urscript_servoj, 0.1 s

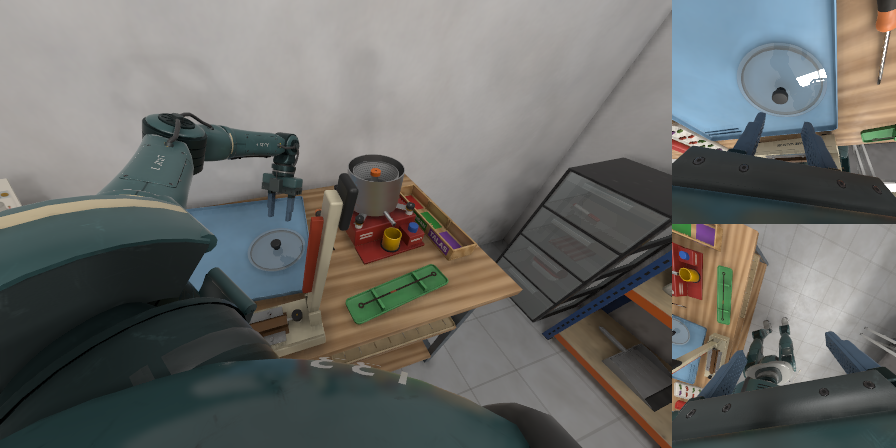R joints 157 34 -121 89 -38 105 -134, 370 -192 1387, 0 0 -100, 0 -100 0, 110. L joints 92 63 -118 58 -69 96 10, 391 522 969, -44 -16 -88, 33 -95 1, 50. Torso joints 486. Base. Head 39 43. Camera 94 53 1420, 57 47 -68, 63 -77 0
servoj([2.7438, 0.5999, -2.1141, 1.5519, -0.6712, 1.8329, -2.3380]) # right
rq_move(0) # right
servoj([1.6109, 1.1008, -2.0651, 1.0184, -1.2019, 1.6702, 0.1773]) # left
rq_move(138) # left
set_torso([0.486])
set_base([0.000, 0.000, 0.0000])
set_head([0.6869, 0.7473])

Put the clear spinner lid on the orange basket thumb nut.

servoj([2.7440, 0.6010, -2.1145, 1.5530, -0.6715, 1.8329, -2.3382]) # right
servoj([1.5192, 1.0724, -2.0670, 0.9515, -1.1722, 1.6383, 0.1402]) # left
set_base([0.000, 0.000, 0.0002])
set_head([0.6882, 0.7471])
